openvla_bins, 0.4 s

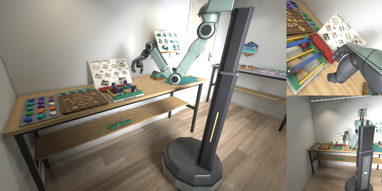R -53 -226 1274, -2 92 39, -81 -24 53, 60, tips 19 17 148, 31 96 150, 8 96 150, -13 48 79. Base. Camera 488, 1 -92 -39

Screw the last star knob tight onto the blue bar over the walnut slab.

done
